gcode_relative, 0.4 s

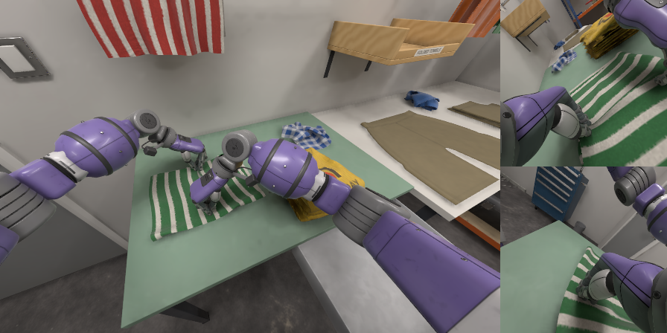R 443 113 817, 0 0 -100, -36 93 0, 0, tips 15 48 124, 22 52 126, 6 46 125, -13 47 122. L 617 189 817, 0 0 -100, -42 91 0, 0, tips 15 -39 126, 22 -52 126, 3 -51 126, -13 -47 122. Base. Head 0 45. Camera 186 0 1249, 71 0 -71, 0 -100 0

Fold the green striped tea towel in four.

T1 G91 G1 X-0.2 Y-0.1 Z4.2 A0.0 B0.0 C0.0 S0.2
T2 G91 G1 X-0.3 Y0.6 Z4.5
T2 M100 (middle) -0.3 0.9 -0.1
